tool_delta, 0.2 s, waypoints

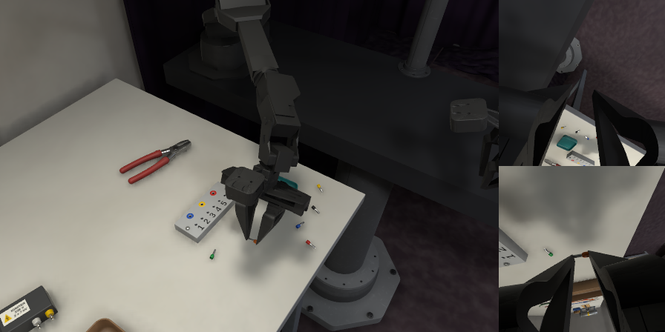R 2 568 385, -22 87 -44, 87 -2 -49, 19. L 398 493 452, -8 99 12, -28 9 -96, 27. Camera 1433, 0 71 70, 100 1 0

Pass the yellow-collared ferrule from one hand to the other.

R562531465515500524490 L500500500499500499500
